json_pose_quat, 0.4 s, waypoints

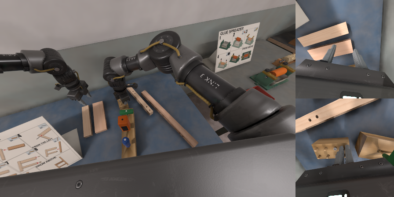R 503 89 75, 0 0 -100, -91 -41 0, 6. L 532 321 107, 0 0 -100, 96 -26 0, 53. Base. Camera 121 -9 657, 55 -8 -83, -14 -99 0
{"right": {"position": [0.503, 0.089, 0.075], "rotation": [0.002, -0.839, 0.544, -0.002], "gripper": 0.006}, "left": {"position": [0.532, 0.321, 0.107], "rotation": [0.000, 0.795, 0.607, -0.002], "gripper": 0.053}, "base": [0.000, 0.000, 0.000]}

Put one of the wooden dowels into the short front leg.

{"right": {"position": [0.495, 0.067, 0.123], "rotation": [0.002, -0.879, 0.477, -0.002], "gripper": 0.000}, "left": {"position": [0.531, 0.321, 0.107]}}
